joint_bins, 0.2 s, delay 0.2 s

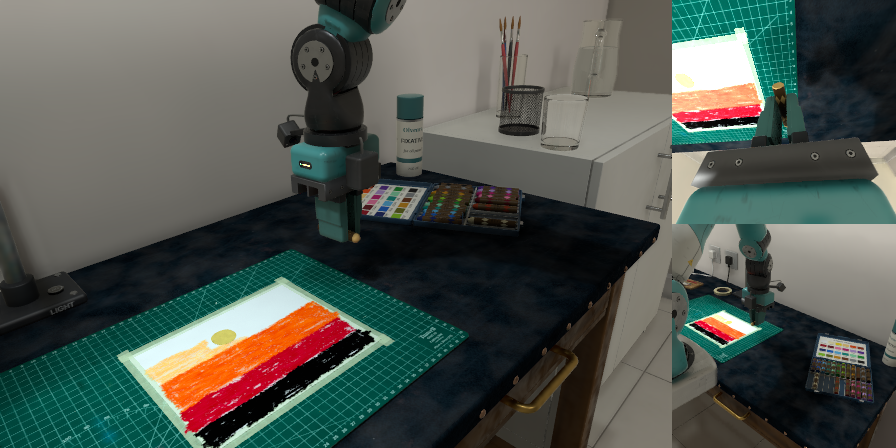R joints -22 46 107 0 27 16, 648 71 84, 0 0 -100, 11 -99 0, 11. Torso joints 667. Camera 249 411 315, 70 -59 -40, -66 -75 -4

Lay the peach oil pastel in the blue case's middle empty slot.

149 124 138 128 122 95 23 128
